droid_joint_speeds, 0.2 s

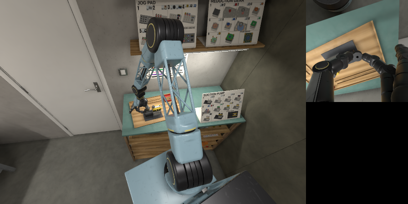R joints 14 44 14 116 -25 23 -34, 639 -27 1052, 0 0 -100, 60 80 0, 20, tips 0 -22 175, 30 101 174, 0 22 177, -30 99 175. Torso joints 768. Camera 10 169 1917, 59 -29 -75, -44 -90 0

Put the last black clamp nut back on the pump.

[0.57, 0.02, 0.45, -0.02, -0.63, 0.19, -1.49, 0.96, 0.000, 0.000, 0.000, 0.000, 0.000, 0.000, 0.000, 0.000, 0.000, 0.000, 0.000, 0.000, 0.000]
